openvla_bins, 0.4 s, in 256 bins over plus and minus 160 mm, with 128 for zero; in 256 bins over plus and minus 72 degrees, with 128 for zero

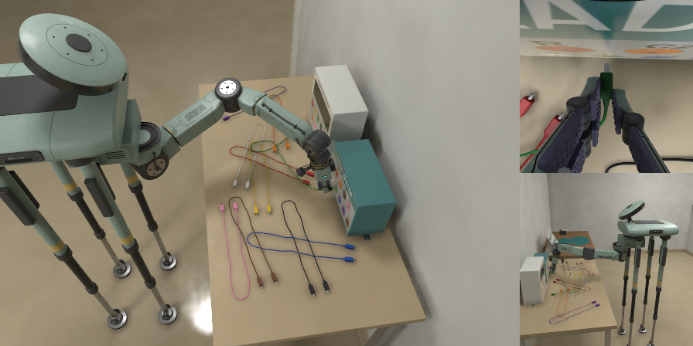R 239 52 1406, 23 59 77, 16 76 -63, 12. Base. Camera 1175, 0 -64 -77

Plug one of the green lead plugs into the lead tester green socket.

138 127 129 128 128 128 1 128 128 128
